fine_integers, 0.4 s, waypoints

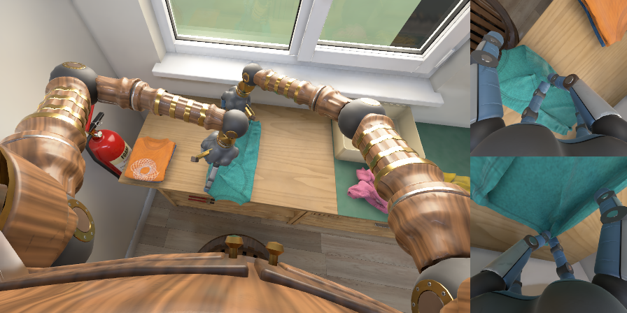R 748 151 895, 0 38 -93, 1 93 38, 0, tips 0 -7 181, 116 0 177, 1 11 184, -116 0 177. L 461 157 956, 0 31 -95, 0 95 31, 0, tips 0 11 181, 116 0 177, 0 -9 179, -116 0 177. Base. Camera 103 11 1710, 46 7 -88, 15 -99 0
74788,15112,89457,-131,-30812,-6004,0,0,-677,18148,11573,6,17662,64,1095,18378,-11551,8,17733,46087,15694,95614,34,31006,4958,0,0,1051,18073,11564,1,17720,-10,-859,17947,-11569,0,17677,0,0,0

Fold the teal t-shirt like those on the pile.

74676,13644,89450,-116,-30423,-7839,1,0,2462,16037,11569,6,17653,-35,-3660,14885,-11611,7,17700,46005,10642,94955,30,30714,6624,0,0,-2028,15973,11580,1,17667,-15,3009,14949,-11545,0,17687,-8,23,3
